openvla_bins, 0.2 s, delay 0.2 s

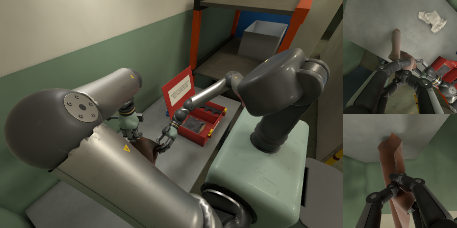R -65 200 900, -51 83 -22, 82 39 -43, 0, tips 0 -4 143, 23 -13 139, 0 10 150, -23 -13 140. L -157 94 686, 3 72 70, 10 -69 71, 0, tips 0 -1 140, 23 13 139, 0 -14 149, -23 13 140. Base. Camera 1016, -1 -73 -69

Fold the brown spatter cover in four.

131 115 128 137 133 121 1 128 128 128 128 128 128 128 128 128 128 128 128 124 130 126 131 115 114 0 128 128 128 128 128 128 128 128 128 128 128 128 128 128 128
